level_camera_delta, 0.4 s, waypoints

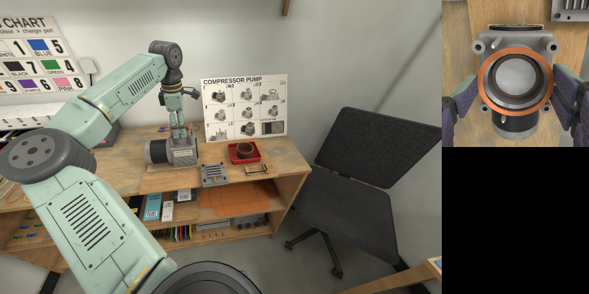R -154 373 521, 0 100 0, 15 0 -99, 78. Base. Head -11 42. Camera 553, 0 67 74, 100 0 0

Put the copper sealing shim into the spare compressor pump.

R500510500500500500491
